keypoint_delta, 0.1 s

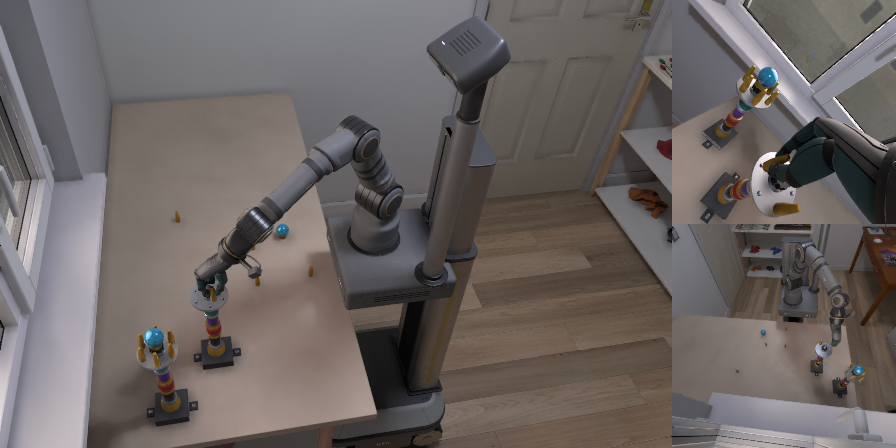R -225 1145 923, 1 100 0, -98 1 -18, 1, tips 13 30 104, 13 50 105, 6 38 53. Base. Camera 1453, 3 70 71, 100 -5 0

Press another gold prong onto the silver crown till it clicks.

R490513499494499500503499500t501510496i501490496m500500500 B500500500
